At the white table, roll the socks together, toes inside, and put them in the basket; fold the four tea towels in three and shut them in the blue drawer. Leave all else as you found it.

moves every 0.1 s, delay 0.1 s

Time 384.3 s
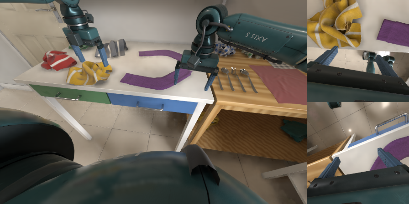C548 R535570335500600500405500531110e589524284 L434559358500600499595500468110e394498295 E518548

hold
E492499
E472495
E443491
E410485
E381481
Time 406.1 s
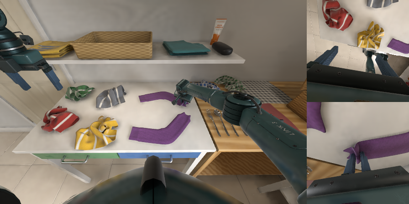C543 R552634393525590537417500556016e565561307 L396560330500600500600500500110e378499258 E500543

R501504499500500500494
hold
hold
R501504499499500500500
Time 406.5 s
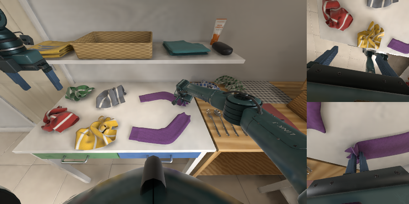C543 R552634393525589537417500556010e566561307 L396560330500600500600500500110e378499258 E500543

R501504499499500500497
hold
R501504499499500500503
hold
R501504500499500500495
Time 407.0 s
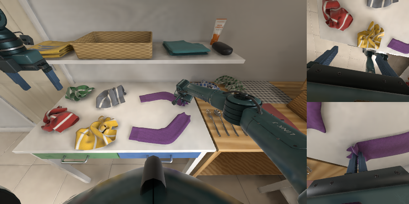C543 R552634393525590537417500556005e566561307 L396560330500600500600500500110e378499258 E500543

hold
hold
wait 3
R498499498
R495496496
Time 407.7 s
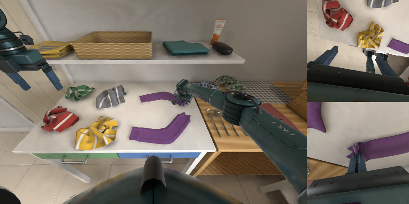C543 R552634393525590536417500556003e565561307 L396560330500600500600500500110e378499258 E500543

R490490493
R485483490
R482478489500501500500
R481477489
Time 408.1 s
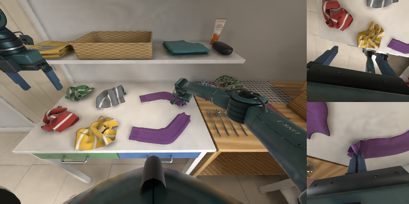C543 R548630390525590536417500556003e569558307 L396560330500600499600500500110e378499257 E500543

R480479487499500501500
R480480486499500502500
R479482485499501504500
R477483485499502505500
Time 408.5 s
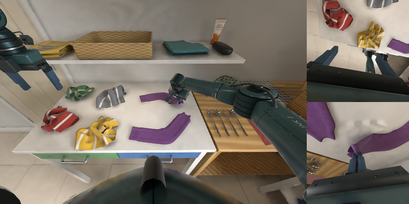C543 R540621384524590536418499557003e572553307 L396560330500600499600500500110e378499257 E500543

R477484484499502506500
R478484484499501506500
R478484484498501506500
R477484484498501505500
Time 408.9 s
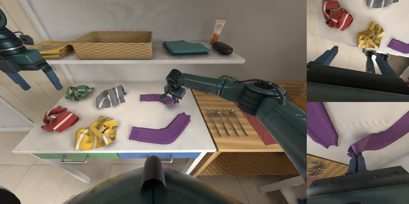C543 R530613378518592534419494559003e574550307 L396560330500600499600500500110e378499257 E500543

R477484484499501505500
R477484484499501506500
R478484484499501506500
R478484484498502505500
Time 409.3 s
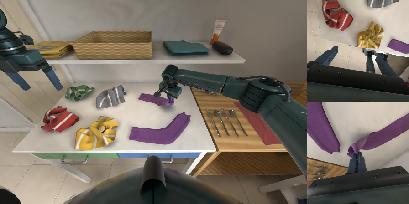C543 R521606371511594532421489560003e574548308 L396560330500600499600500500110e378499257 E500543

R479481485498504505500
R482478487497506505500
R484475489496507504500
R486474490495509503500
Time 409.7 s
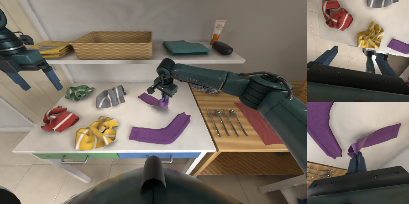C543 R512598364506596529425485565003e573545308 L396560330500600499600500500110e378499257 E500543

R486473491495510503500
R486473491495510503500
R486473491496509503500
R486473490496510503500
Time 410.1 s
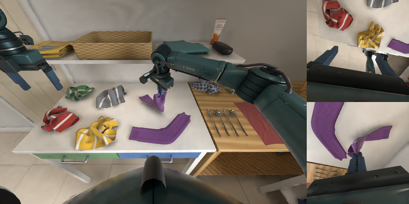C543 R506587360505598521435487575003e568540309 L396560330500600499600500500110e378499257 E500543

R486473490495510503500
R487473490495510504500
R487473491495509504500
R487473491496510503500
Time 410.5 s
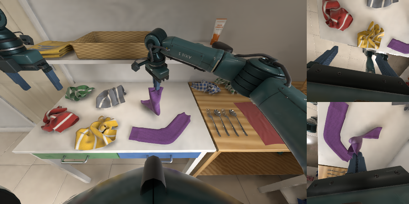C543 R500576356502599514447489584003e563535310 L396560330500600499600500500110e378499257 E500543

R489476492497511502500
R491479494497513502500
R495483496498514502500
R497485498499515501500e495485498
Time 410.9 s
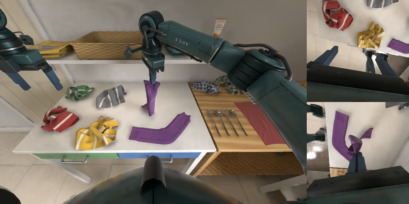C543 R496566353501600509461492592003e558530310 L396560330500600499600500500110e378499257 E500543

R498486498499516501500e496484498
R498486498499516501500e497483497
R498486498499516501500e496484497
R499486499500516500500e495486497
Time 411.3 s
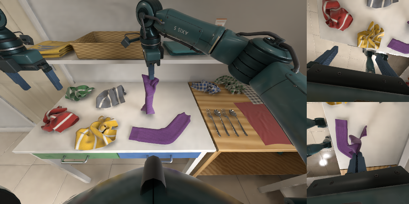C543 R495559352501600507483493598003e556524309 L396560330500600499600500500110e378499257 E500543

R498486499499516500500
R498486498499516501500
R498486498499516501500e495489497
R499486498500516501500e496483496
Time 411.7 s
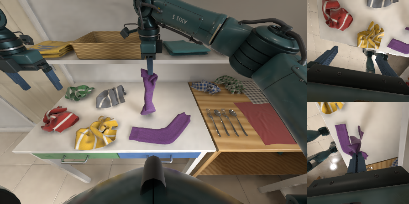C543 R494553351502600505506495600003e554519308 L396560330500600499600500500110e378499257 E500543

R498486498500516501500
R498486498499516501500
R498486498499515501500
R498486498499516500500
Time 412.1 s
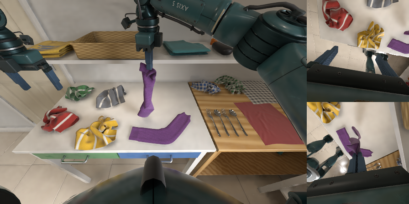C543 R493548350501600504529495595003e552513306 L396560330500600499600500500110e378499257 E500543

R498486498499516500500e493488495
R498486498499516501500e494485494
R498486499500515501500e495487494
R499486499500516501500
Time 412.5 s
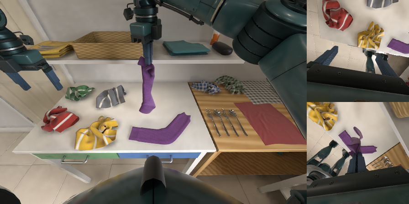C543 R492542349502600503551497586003e549509304 L396560330500600499600500500110e378499257 E500543

R498486498499516501500
R498487498499516501500
R498486498499516500500
R498486498499515500500
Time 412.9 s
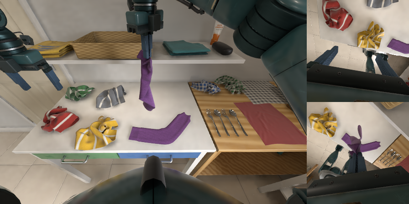C543 R492536349501600501569499572003e547505303 L396560330500600499600500500110e378499257 E500543

R498487498499515501500
R498488498500514501500
R499490499500511500500
R500494500500507500500
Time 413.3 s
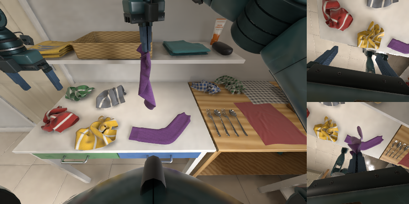C543 R491530348500600500583500556003e543503301 L396560330500600499600500500110e378499257 E500543

R500498500
R500499500
hold
hold
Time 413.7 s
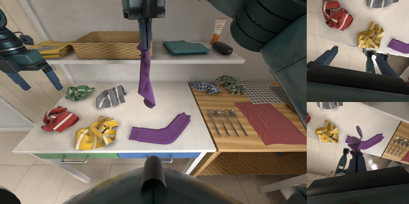C543 R491529348500600500586500550003e542502300 L396560330500600499600500500110e378499257 E500543

hold
hold
hold
hold
hold
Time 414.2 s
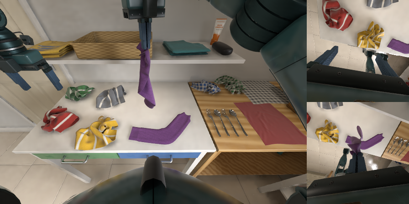C543 R491529348500600500586500551003e542502300 L396560330500600499600500500110e378499257 E500543

hold
R498501498500501500500
R495502496500503500500
R490504492500504500500
R485506489500505500500
R483507487500506500500
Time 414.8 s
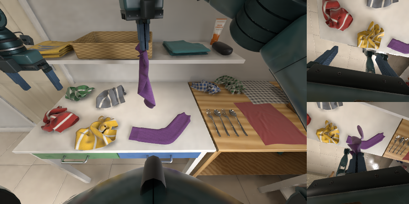C543 R489530346500600500588500548003e542502300 L396560330500600499600500500110e378499257 E500543

R483507486499506500500
R483507486499506501500
R482507487500506501500
R482507486500507500500
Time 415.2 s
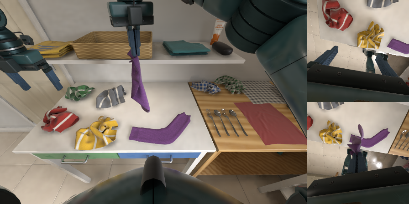C543 R482533340500600500592500540003e540503300 L396560330500600499600500500110e378499257 E500543

R482507486500507500500
R483507486500506500500
R483507486500506500500
R482507486500506500500
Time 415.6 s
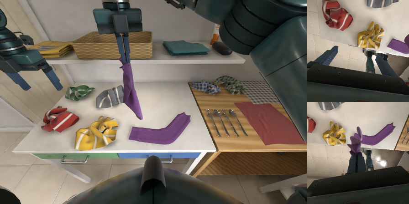C543 R474536335500600500595500531003e537503300 L396560330500600499600500500110e378499257 E500543

R482506487500507500500
R482506487500507500500
R483507487500506501500
R483507486500506501500
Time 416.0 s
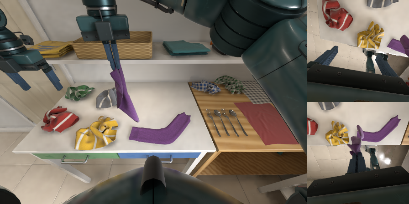C543 R467538329500600500598500522003e533503299 L396560330500600499600500500110e378499257 E500543

R483507486499506500500
R483507486499506500500
R484507488500506500500
R488505491500504500500
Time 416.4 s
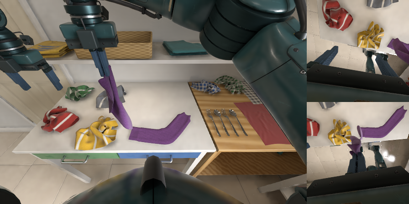C543 R460541323500600499599500514003e528504297 L396560330500600499600500500110e378499257 E500543

R493502494500503500500
R497501497
hold
hold
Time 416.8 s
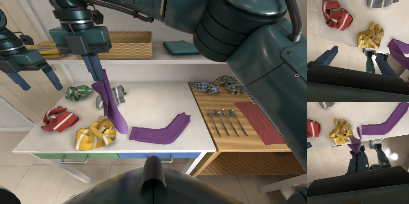C543 R456543320500600499600500509003e526505296 L396560330500600499600500500110e378499257 E500543

hold
hold
hold
hold
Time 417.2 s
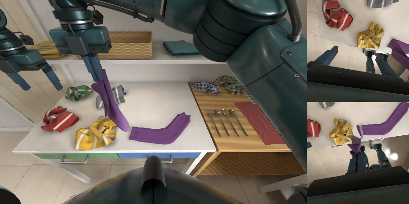C543 R456543320500600499600500509003e526505296 L396560330500600499600500500110e378499257 E500543

hold
hold
hold
hold
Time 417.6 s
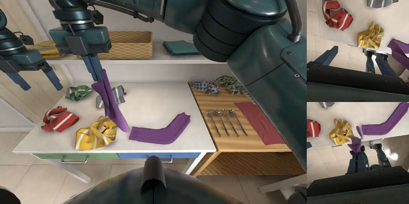C543 R456543320500600499600500509003e526505296 L396560330500600499600500500110e378499257 E500543

hold
hold
hold
hold
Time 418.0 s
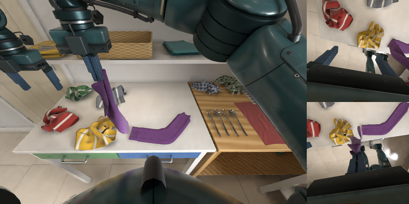C543 R456543320500600499600500509003e526505296 L396560330500600499600500500110e378499257 E500543

hold
hold
hold
hold
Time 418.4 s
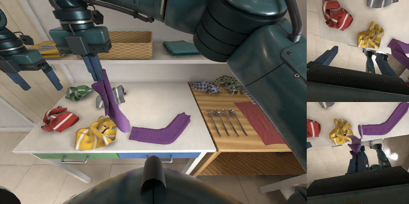C543 R456543320500600499600500509003e526505296 L396560330500600499600500500110e378499257 E500543

hold
hold
hold
hold
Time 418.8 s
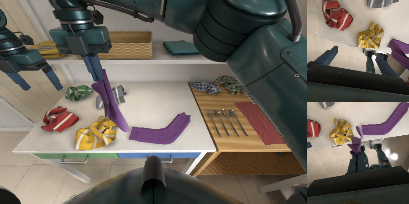C543 R456543320500600499600500509003e526505296 L396560330500600499600500500110e378499257 E500543

hold
hold
hold
hold
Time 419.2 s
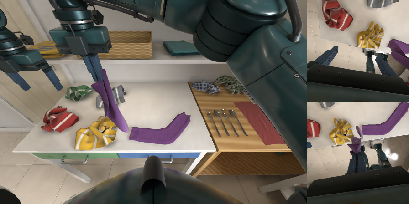C543 R456543320500600499600500509003e526505296 L396560330500600499600500500110e378499257 E500543

hold
hold
hold
hold
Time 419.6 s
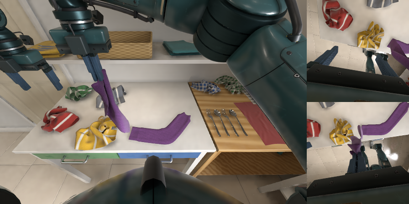C543 R456543320500600499600500509003e526505296 L396560330500600499600500500110e378499257 E500543

hold
hold
hold
hold
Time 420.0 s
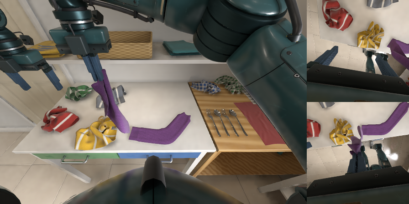C543 R456543320500600499600500509003e526505296 L396560330500600499600500500110e378499257 E500543

hold
hold
hold
hold
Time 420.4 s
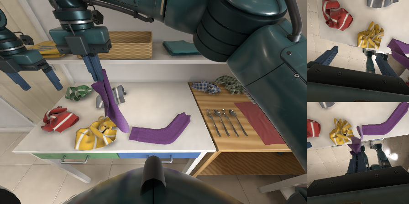C543 R456543320500600499600500509003e526505296 L396560330500600499600500500110e378499257 E500543

hold
R501502500
R502506500
R504512499
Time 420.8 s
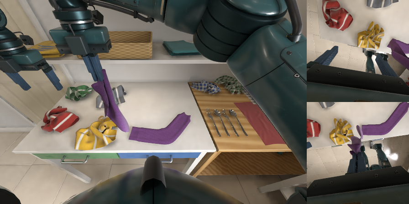C543 R456543320500600499600500509003e526505297 L396560330500600499600500500110e378499257 E500543

R506516498
R508518498
R509518498501500500500
R511517499
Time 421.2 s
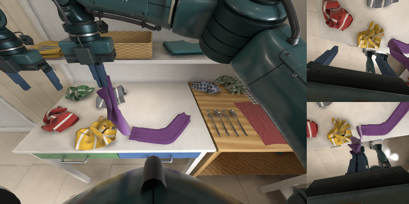C543 R459549319500600500600500509003e530507299 L396560330500600499600500500110e378499257 E500543

R513515499
R516513500499501500500
R518510501
R518509501500502500500
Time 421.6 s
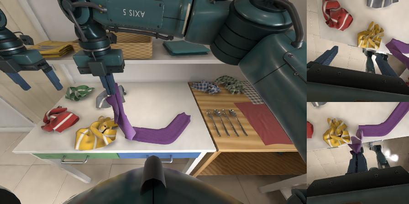C543 R464556319500600500600500509003e537509303 L396560330500600499600500500110e378499257 E500543

R518510501
R519511501
R519511501500501500500
R519510501500502500500
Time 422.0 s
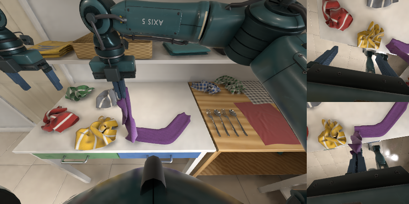C543 R472560320500600500600500507003e546510305 L396560330500600499600500500110e378499257 E500543

R518509501
R518510501499501499500
R518511501
R518511502500501500500
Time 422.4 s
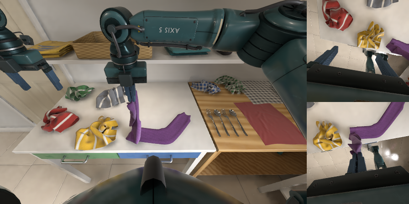C543 R479564320500600500600500505003e554512306 L396560330500600499600500500110e378499257 E500543

R518511503
R518512503500500500500
R517512503
R516513503500499500500
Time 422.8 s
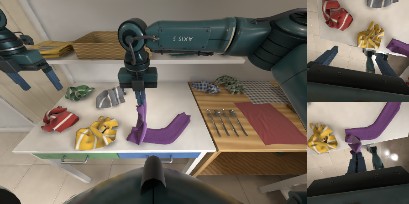C543 R487569321500600500600500505003e561514307 L396560330500600499600500500110e378499257 E500543

R516513503
R517512504500499500500
R517512504500499500500
R517513503
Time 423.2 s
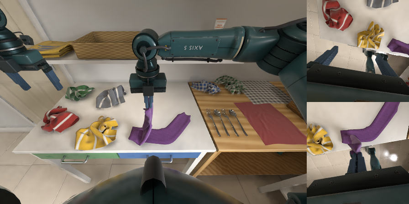C543 R494574322500600500600500506003e568517307 L396560330500600499600500500110e378499257 E500543

R517513503500499499500
R517512503
R516512504500499500500
R517512504
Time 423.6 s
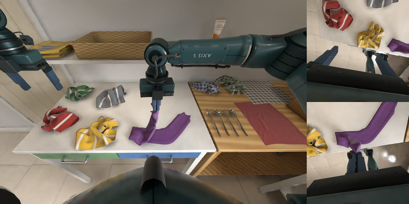C543 R501580324500600500600500508003e574520306 L396560330500600499600500500110e378499257 E500543

R517513503500499500500
R515513504500497500500
R514514506500496500500e511504497
R513515508500495500500
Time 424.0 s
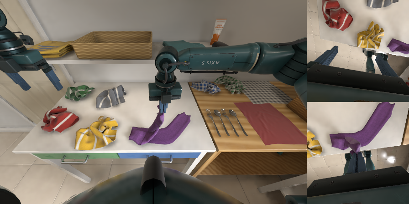C543 R508585326500600500599500510003e580523305 L396560330500600499600500500110e378499257 E500543

R512515509500494500500
R511516509500493500500
R511515509500493500500
R512516508500493500500
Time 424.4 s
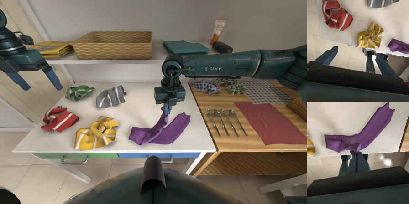C543 R513591329500600500598500519003e583526304 L396560330500600499600500500110e378499257 E500543

R512515508501493500500
R511516509501493500500
R511515509500493500500
R511515509500493500500
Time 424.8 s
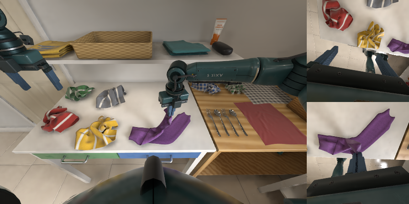C543 R518598333500600501596500529003e586530304 L396560330500600499600500500110e378499257 E500543

R511515509500493500500
R511515508500494500500
R510514507500494500500
R508511506500495500500
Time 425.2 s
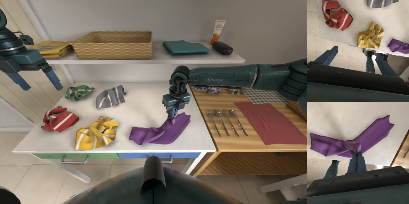C543 R522604336500600500592500538003e588533303 L396560330500600499600500500110e378499257 E500543

R505507504500497500500
hold
hold
hold
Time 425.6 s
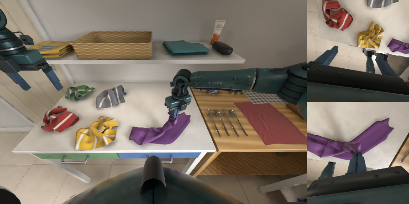C543 R525608338500600500591500543003e589535303 L396560330500600499600500500110e378499257 E500543

R502501502500499500500
R503503503500498500500
R505505506500496500500
R507507508500495500500
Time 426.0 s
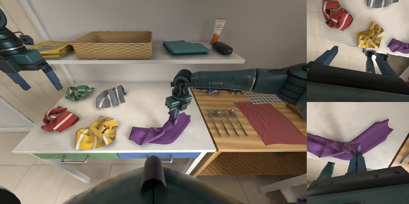C543 R525609339500600500590500544003e589535303 L396560330500600499600500500110e378499257 E500543

R509509510500494500500
R510510511500494500500
R510510511501494500500
R510510510501494500500
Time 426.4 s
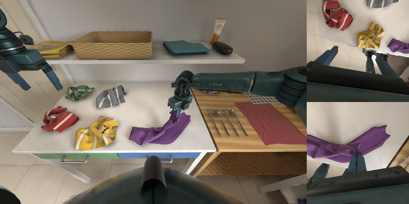C543 R529612343500600500586500552003e590537303 L396560330500600499600500500110e378499257 E500543

R510510511500494499500
R510510511500494499500
R510510510500494500500
R510510510500494500500
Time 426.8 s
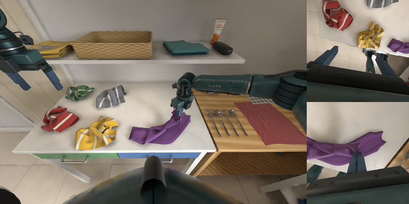C543 R533617348500600500581500559003e590540302 L396560330500600499600500500110e378499257 E500543

R510509511500494500500
R510509511501494500500
R510509511501495500500
R511509511500496500500
